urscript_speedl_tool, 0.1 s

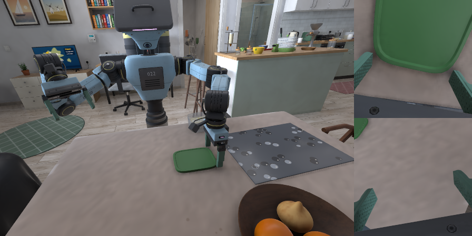R -382 227 531, 49 75 -45, -68 0 -74, 110. L 118 401 477, 0 100 -1, -16 1 99, 110. Camera 421, -2 46 89, 100 5 0

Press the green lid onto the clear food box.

speedl(in_tool([0.000, 0.000, 0.000, 0.00, 0.00, 0.00]), a=5) # right
rq_move(0) # right
speedl(in_tool([0.038, -0.008, 0.019, 0.00, 0.00, 0.00]), a=5) # left
rq_move(0) # left
